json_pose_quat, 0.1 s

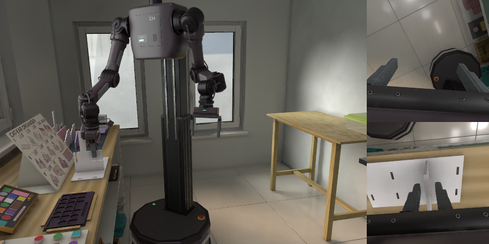R 474 -98 835, -1 -1 -100, 77 64 -1, 26. L 246 371 926, 17 3 -99, 17 -99 0, 110. Base. Camera 1304 866 1251, -85 -49 -22, -49 87 -3
{"right": {"position": [0.474, -0.098, 0.835], "rotation": [0.002, -0.423, -0.906, 0.005], "gripper": 0.026}, "left": {"position": [0.246, 0.371, 0.926], "rotation": [0.008, -0.993, -0.086, -0.085], "gripper": 0.110}, "base": [0.000, 0.000, 0.000]}

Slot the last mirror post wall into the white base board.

{"right": {"position": [0.474, -0.098, 0.854]}}
